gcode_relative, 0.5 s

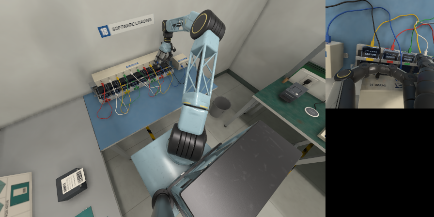R 753 -395 948, -8 14 -99, -8 99 15, 0, tips 0 -13 158, 30 103 172, 0 4 158, -30 109 170. Base. Camera -5 163 1632, 44 -31 -85, -57 -82 0

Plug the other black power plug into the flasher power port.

G91 G1 X6.8 Y0.2 Z-0.1
M100 (thumb) 0.0 -2.6 2.1
M100 (index) 0.0 -12.4 5.7
M100 (middle) 0.0 4.3 3.1
M100 (ring) 0.0 -5.2 4.0
M100 (base) -0.2 0.0 -0.1
